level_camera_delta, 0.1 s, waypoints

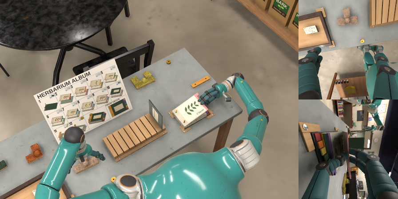R 225 1557 1019, -83 7 -55, -5 -100 -4, 0, tips 0 -7 144, 12 7 146, -12 7 146. L -305 1377 607, -1 100 -1, 95 1 32, 126, tips 0 75 145, 12 -74 147, -12 -74 147. Base. Camera 1620, -2 83 56, 100 3 0

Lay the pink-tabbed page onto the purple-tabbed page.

R500500500500500500501t500515492i500486493m500486494 L500500500501500501500 B500500500
